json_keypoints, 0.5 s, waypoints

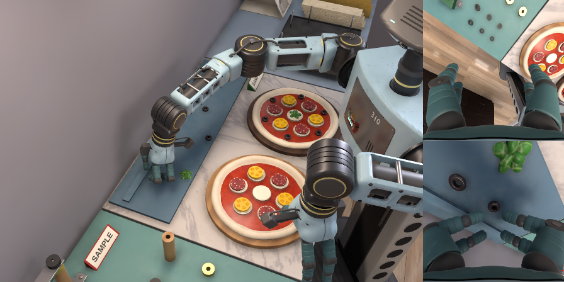R 654 -89 26, 25 6 -97, -19 98 1, 22, tips 19 -19 109, 19 19 109, -19 19 109, -19 -19 109. L 417 318 266, 0 0 -100, 0 -100 0, 112, tips 19 66 131, 19 -66 131, -19 -66 131, -19 66 131. Base. Camera 676 659 964, -16 -66 -73, -98 22 2
{"right": {"points": [623.6, -95.6, 141.9, 657.8, -109.4, 25.8, 649.9, -68.5, 26.1], "thumb": [18.6, -18.6, 108.9], "index": [18.6, 19.2, 109.0], "middle": [-18.6, 18.7, 109.0], "ring": [-18.6, -18.9, 109.2]}, "left": {"points": [417.1, 318.2, 386.3, 416.9, 252.2, 266.4, 416.8, 383.9, 266.2], "thumb": [18.6, 66.1, 131.0], "index": [18.6, -66.1, 131.0], "middle": [-18.6, -66.1, 131.0], "ring": [-18.6, 66.1, 131.0]}, "base": [0.0, 0.0, 0.000]}

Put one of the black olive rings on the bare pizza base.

{"right": {"points": [624.2, -95.0, 131.1, 658.8, -108.9, 15.2, 651.0, -68.2, 15.4], "thumb": [18.6, -19.0, 109.1], "index": [18.6, 18.6, 108.7], "middle": [-18.6, 18.7, 108.2], "ring": [-18.6, -18.7, 109.2]}, "left": {"points": [417.2, 318.1, 386.2, 417.0, 252.2, 266.2, 417.0, 383.9, 266.1]}}
